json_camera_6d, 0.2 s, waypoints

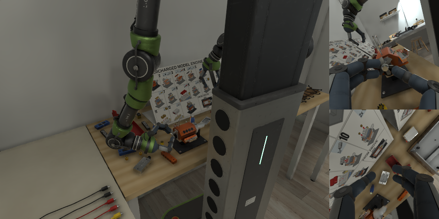R 248 -132 1165, 8 86 51, 97 6 -25, 34, tips 0 -26 146, 12 25 147, -12 25 147. L 33 103 937, 86 -29 41, 46 80 -39, 21, tips 0 23 129, 12 -15 131, -12 -15 130. Base. Camera 1421, -3 -87 -50
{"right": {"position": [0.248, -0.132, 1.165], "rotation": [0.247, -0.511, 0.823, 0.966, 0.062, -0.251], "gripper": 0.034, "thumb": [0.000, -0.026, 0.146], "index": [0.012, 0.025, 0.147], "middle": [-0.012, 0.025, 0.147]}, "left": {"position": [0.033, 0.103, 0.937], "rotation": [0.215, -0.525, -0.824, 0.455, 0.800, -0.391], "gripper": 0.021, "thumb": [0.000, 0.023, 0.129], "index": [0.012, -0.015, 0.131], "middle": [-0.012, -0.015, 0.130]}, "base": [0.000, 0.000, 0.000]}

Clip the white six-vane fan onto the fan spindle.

{"right": {"position": [0.248, -0.132, 1.165], "rotation": [0.246, -0.511, 0.824, 0.966, 0.061, -0.250], "gripper": 0.034, "thumb": [0.000, -0.026, 0.145], "index": [0.012, 0.025, 0.146], "middle": [-0.012, 0.025, 0.147]}, "left": {"position": [0.035, 0.102, 0.939], "rotation": [0.214, -0.525, -0.824, 0.455, 0.800, -0.391], "gripper": 0.006, "thumb": [0.000, 0.017, 0.126], "index": [0.012, -0.011, 0.129], "middle": [-0.012, -0.010, 0.128]}, "base": [0.000, 0.000, 0.000]}
